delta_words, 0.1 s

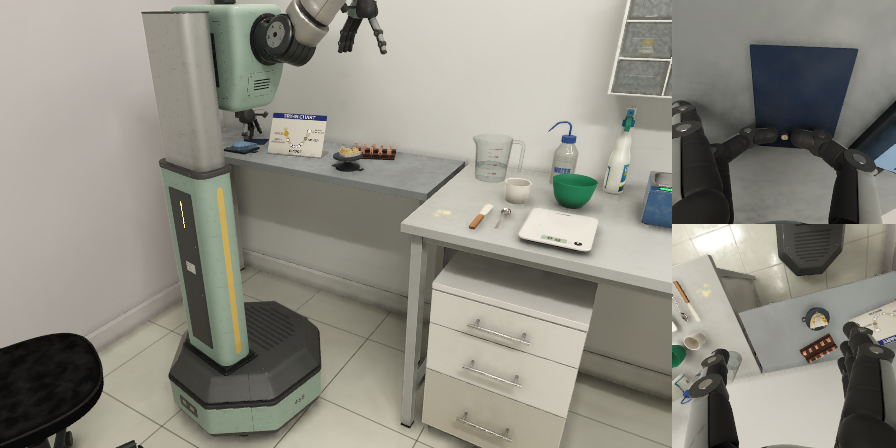R 83 122 1576, 1 100 0, -75 1 66, 126, tips 0 -75 145, 23 74 147, 0 74 147, -23 74 147. L -401 552 2153, 0 100 6, -16 6 -99, 13, tips 0 17 129, 23 -98 133, 0 -14 131, -23 -100 131. Base. Camera 1350, -1 41 91, 100 1 0

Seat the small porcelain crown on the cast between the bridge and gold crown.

R right 0 L left 3 down 2 tipaway 0 close 1t500500500i500495495m500501500r500497497 B500500500
